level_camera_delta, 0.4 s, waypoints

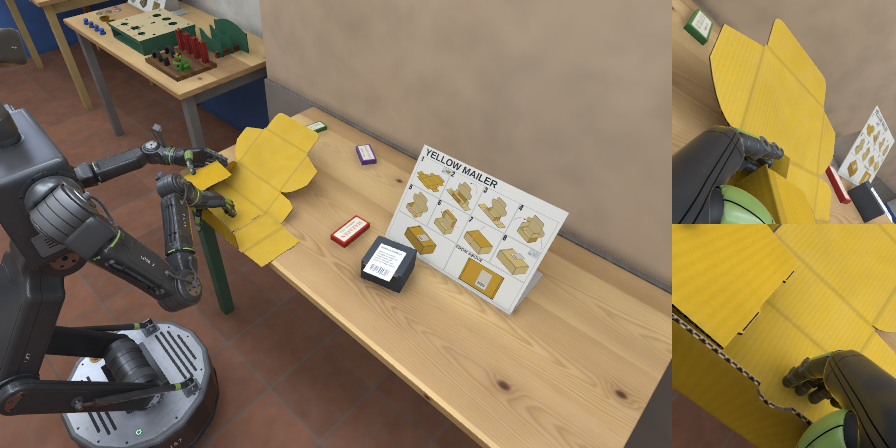R -386 990 1064, 0 100 -2, 68 2 74, 92, tips 15 -7 124, 21 100 125, 4 101 125, -13 100 122, -28 100 105. L -424 920 1249, 65 2 -76, -76 -8 -65, 96, tips 13 10 122, 21 -106 124, 4 -106 126, -12 -107 121, -28 -104 102. Base. Camera 1808, 0 69 72, 100 0 0

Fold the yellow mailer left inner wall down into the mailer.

R499503500499500501497t500501500i500500500m501494501r500499500l500501500 L500506501502500499490t487495499i500499500m500500500r500500500l500500500 B500500500
